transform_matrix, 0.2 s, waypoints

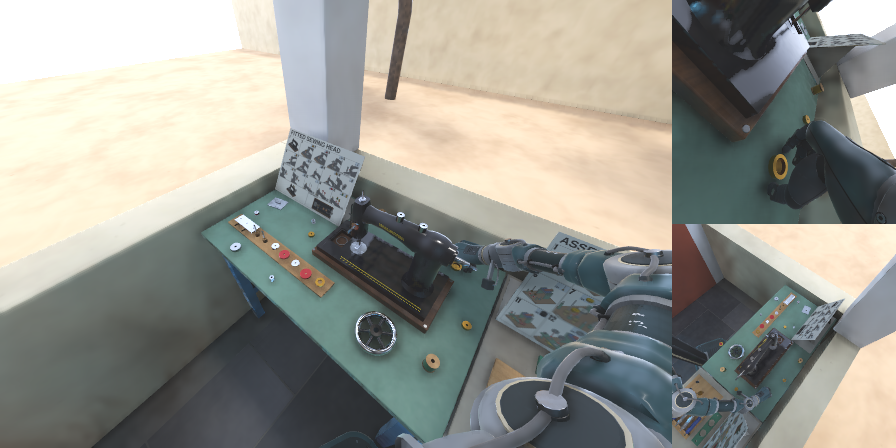R 433 -616 15, 15 -28 -95, 88 48 0, 31, tips 15 15 124, 15 78 126, 6 43 74, -10 40 66, -22 39 60. Base. Head -22 44. Camera 128 -37 706, 67 -26 -70, -37 -93 0
matrix: -0.454 0.878 0.153 0.433 0.831 0.479 -0.283 -0.616 -0.321 -0.001 -0.947 0.015; gripper: 0.031; thumb: 0.015 0.015 0.124; index: 0.015 0.078 0.126; middle: 0.006 0.043 0.074; ring: -0.010 0.040 0.066; little: -0.022 0.039 0.060
base: 0.000 0.000 0.000
head: -0.377 0.771

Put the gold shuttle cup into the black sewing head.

matrix: -0.454 0.878 0.152 0.432 0.831 0.479 -0.283 -0.616 -0.322 -0.003 -0.947 0.014; gripper: 0.023; thumb: 0.015 0.021 0.124; index: 0.015 0.073 0.125; middle: 0.006 0.043 0.075; ring: -0.010 0.040 0.067; little: -0.021 0.039 0.060
base: 0.001 0.000 0.001
